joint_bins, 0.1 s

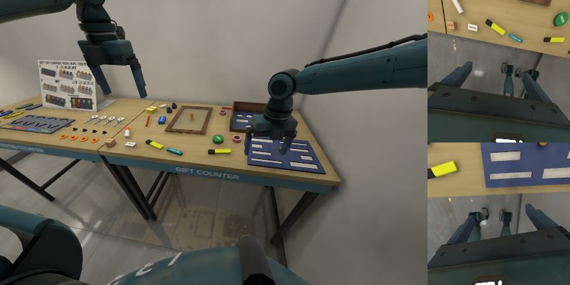R joints 123 16 -126 88 125 -69 42, 482 -74 120, -1 0 -100, 23 -97 0, 110. L joints 141 51 -125 82 118 -102 24, 461 358 289, 0 0 -100, 0 -100 0, 110. Torso joints 297. Base. Head 12 39. Camera 111 17 436, 76 16 -63, 21 -98 0

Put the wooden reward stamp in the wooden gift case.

128 128 128 128 128 128 128 255 128 128 128 128 128 128 128 255 128 139 135 134 128 128
